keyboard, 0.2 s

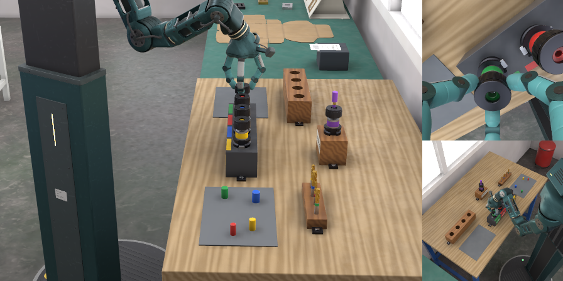R 83 708 1873, -1 100 0, -93 -1 -36, 37, tips 0 -27 151, 23 13 151, -23 13 151. Base. Camera 849, 0 42 91, 100 1 0

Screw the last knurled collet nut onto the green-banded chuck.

> r1 e23 x15 thumb 0 -2 1 index 3 2 1 middle -3 2 1
